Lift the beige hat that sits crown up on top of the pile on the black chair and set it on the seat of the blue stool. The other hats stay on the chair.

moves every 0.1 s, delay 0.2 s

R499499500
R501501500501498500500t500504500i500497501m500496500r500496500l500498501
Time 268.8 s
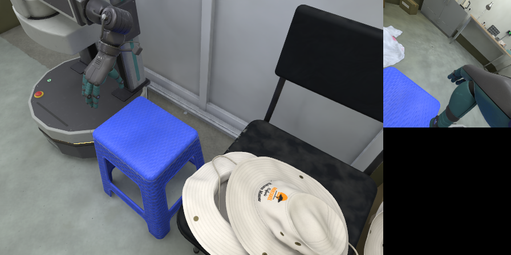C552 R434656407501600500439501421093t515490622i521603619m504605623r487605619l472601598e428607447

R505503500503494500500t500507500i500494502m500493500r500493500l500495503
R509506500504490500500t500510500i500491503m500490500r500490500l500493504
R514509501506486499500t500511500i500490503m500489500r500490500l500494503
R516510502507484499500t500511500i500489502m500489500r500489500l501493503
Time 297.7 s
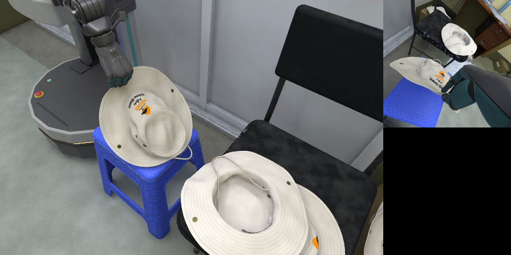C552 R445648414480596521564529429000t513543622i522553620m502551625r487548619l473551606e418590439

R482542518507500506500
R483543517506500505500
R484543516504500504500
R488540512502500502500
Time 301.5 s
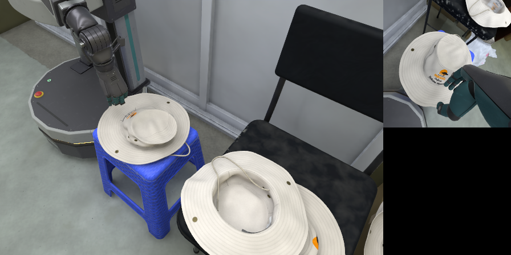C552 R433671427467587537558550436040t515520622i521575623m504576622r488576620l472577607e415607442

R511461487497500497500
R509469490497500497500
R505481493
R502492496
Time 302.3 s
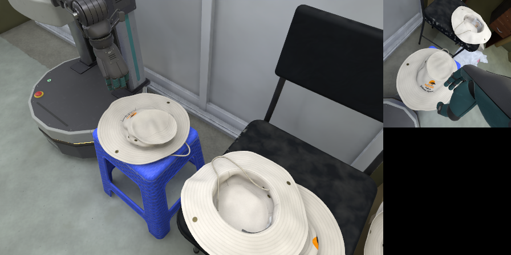C552 R440649420470589533560545434040t515520622i521575623m504576622r488576620l472577607e419589438

hold
hold
hold
hold
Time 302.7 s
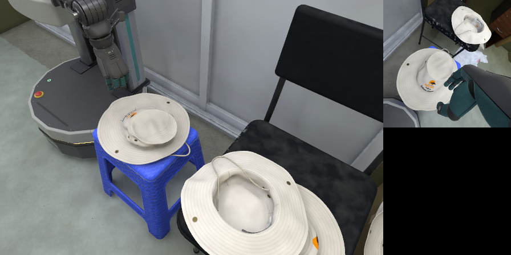C552 R440649420470589533560545434040t515520622i521575623m504576622r488576620l472577607e419589438

hold
hold
hold
hold
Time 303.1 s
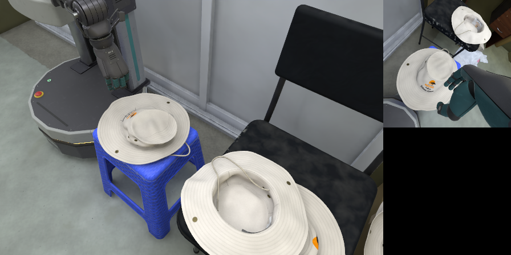C552 R440649420470589533560545434040t515520622i521575623m504576622r488576620l472577607e419589438

done
